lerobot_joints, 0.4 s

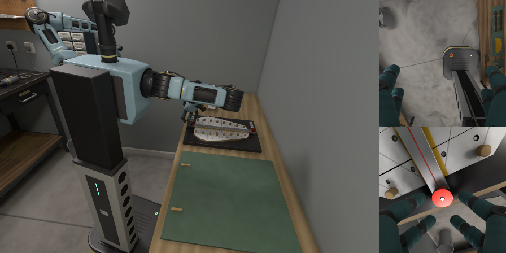R joints 64 76 -82 129 -104 76 64, 358 -251 57, 1 8 -100, -98 17 0, 43, tips 17 -30 131, 19 29 131, -19 18 129, -19 -18 129. L joints -10 128 32 128 -49 80 -41, 342 228 293, 0 0 -100, 0 -100 0, 112, tips 19 66 131, 19 -66 131, -19 -66 131, -19 66 131. Torso joints 744. Base. Camera -622 -590 678, 80 27 -54, 35 -93 5
{"right_j1.pos": 63.8, "right_j2.pos": 75.8, "right_j3.pos": -81.8, "right_j4.pos": 129.2, "right_j5.pos": -103.9, "right_j6.pos": 76.4, "right_j7.pos": 63.9, "right_grip.pos": 39, "right_thumb_x.pos": 17.1, "right_thumb_y.pos": -30.5, "right_thumb_z.pos": 130.9, "right_index_x.pos": 18.6, "right_index_y.pos": 29.0, "right_index_z.pos": 131.2, "right_middle_x.pos": -18.6, "right_middle_y.pos": 18.4, "right_middle_z.pos": 128.6, "right_ring_x.pos": -18.6, "right_ring_y.pos": -18.1, "right_ring_z.pos": 128.7, "left_j1.pos": -9.8, "left_j2.pos": 128.2, "left_j3.pos": 31.8, "left_j4.pos": 128.2, "left_j5.pos": -49.3, "left_j6.pos": 80.2, "left_j7.pos": -41.1, "left_grip.pos": 100, "left_thumb_x.pos": 18.6, "left_thumb_y.pos": 66.1, "left_thumb_z.pos": 131.0, "left_index_x.pos": 18.6, "left_index_y.pos": -66.1, "left_index_z.pos": 131.0, "left_middle_x.pos": -18.6, "left_middle_y.pos": -66.1, "left_middle_z.pos": 131.0, "left_ring_x.pos": -18.6, "left_ring_y.pos": 66.2, "left_ring_z.pos": 131.0, "t1.pos": 744.4, "forward.pos": 0.0, "left.pos": 0.0, "turn_left.pos": 0.0}

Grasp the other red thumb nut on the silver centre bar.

{"right_j1.pos": 64.4, "right_j2.pos": 76.0, "right_j3.pos": -81.2, "right_j4.pos": 129.6, "right_j5.pos": -103.0, "right_j6.pos": 77.3, "right_j7.pos": 64.0, "right_grip.pos": 57, "right_thumb_x.pos": 18.6, "right_thumb_y.pos": -40.4, "right_thumb_z.pos": 130.6, "right_index_x.pos": 18.6, "right_index_y.pos": 40.5, "right_index_z.pos": 131.1, "right_middle_x.pos": -18.6, "right_middle_y.pos": 38.4, "right_middle_z.pos": 130.6, "right_ring_x.pos": -18.6, "right_ring_y.pos": -39.1, "right_ring_z.pos": 130.7, "left_j1.pos": -9.8, "left_j2.pos": 128.2, "left_j3.pos": 31.8, "left_j4.pos": 128.2, "left_j5.pos": -49.4, "left_j6.pos": 80.2, "left_j7.pos": -41.1, "left_grip.pos": 100, "left_thumb_x.pos": 18.6, "left_thumb_y.pos": 66.1, "left_thumb_z.pos": 131.0, "left_index_x.pos": 18.6, "left_index_y.pos": -66.1, "left_index_z.pos": 131.0, "left_middle_x.pos": -18.6, "left_middle_y.pos": -66.1, "left_middle_z.pos": 131.0, "left_ring_x.pos": -18.6, "left_ring_y.pos": 66.2, "left_ring_z.pos": 131.0, "t1.pos": 744.4, "forward.pos": 0.0, "left.pos": 0.0, "turn_left.pos": 0.0}
